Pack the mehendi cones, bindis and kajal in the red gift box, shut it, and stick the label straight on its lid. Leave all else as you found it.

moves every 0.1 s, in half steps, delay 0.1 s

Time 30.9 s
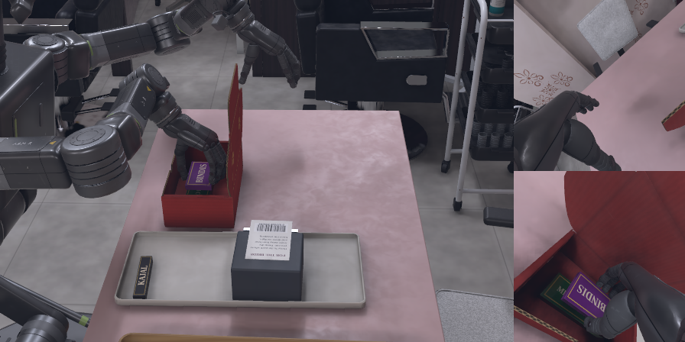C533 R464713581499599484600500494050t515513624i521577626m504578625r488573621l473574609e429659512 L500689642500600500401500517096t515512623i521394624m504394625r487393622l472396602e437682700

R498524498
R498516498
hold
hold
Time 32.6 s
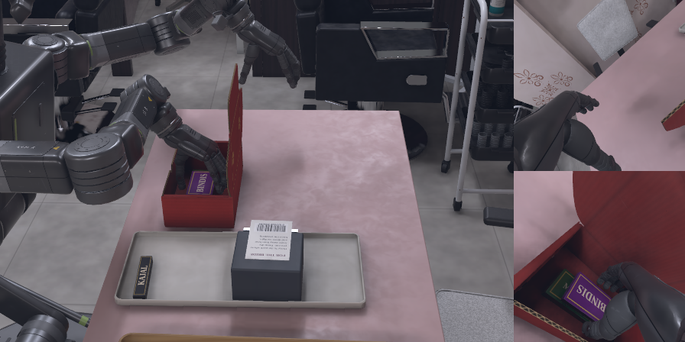C533 R464718581500599484600499494067t515505625i521588626m504587625r487588621l473588609e430663512 L500689642500600500401500517096t515512623i521394624m504394625r487393622l472396602e437682700

R490424498l500502500
R482408497e487450495
R466420475502500500500e477454471
R453446448504500501500
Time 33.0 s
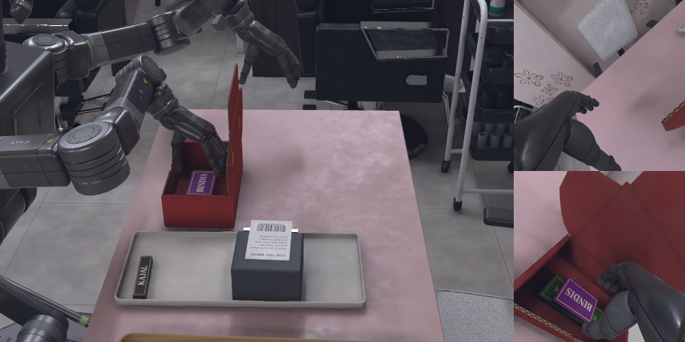C533 R463705581500599484600499493067t515506625i521588626m504587625r487588621l473589609e428656511 L500689642500600500401500517096t515512623i521394624m504394625r487393622l472396602e437682700

R461472413506500501500
R480486390506498501500
R490494380506498501500
R490498378506498501500e414526386
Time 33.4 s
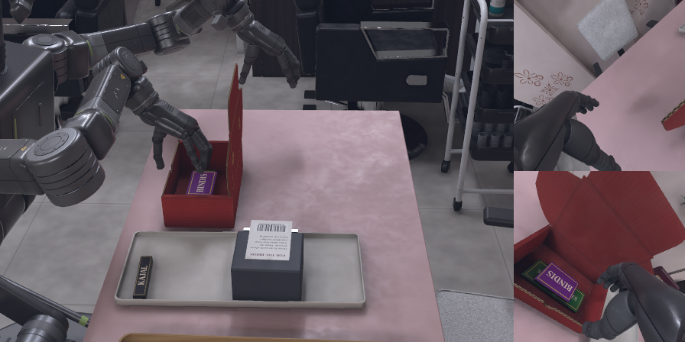C533 R456697566500599488600500494067t515506625i521588626m504588625r487588621l473589609e419654495 L500689642500600500401500517096t515512623i521394624m504394625r487393622l472396602e437682700

R490496382506498499500
R488496382508498500500
R479500384514498501500
R469504384520498500500
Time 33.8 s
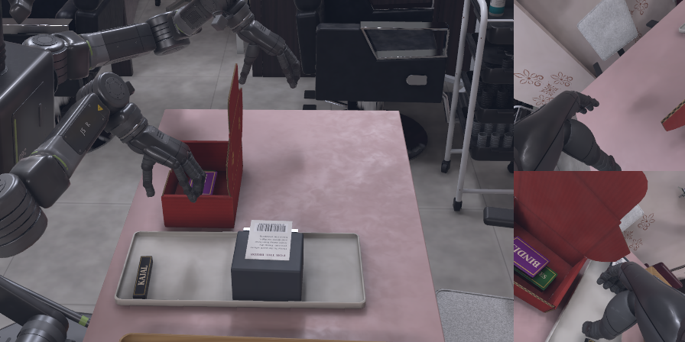C533 R454697542500600493600500496067t515506625i521588626m504588625r487588621l473589609e400661473 L500688642500600500401500517096t515512623i521394624m504394625r487393622l472396602e436682700

R458506390524496501500
R454506400526494501500
R460506423522494500500
R470504445518498499500
